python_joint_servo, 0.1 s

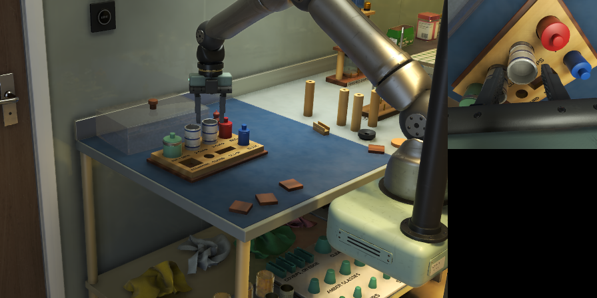R joints -6 49 -6 75 9 62 35, 653 44 94, -8 6 -99, -61 -79 0, 51. Torso joints 474. Camera -627 1219 738, 66 -64 -39, -68 -73 3
arm.servo_j([-0.106, 0.852, -0.101, 1.300, 0.161, 1.080, 0.610])
arm.gripper.move(0.051)
torso.move(0.474)

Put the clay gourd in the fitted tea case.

arm.servo_j([-0.102, 0.837, -0.109, 1.270, 0.148, 1.111, 0.602])
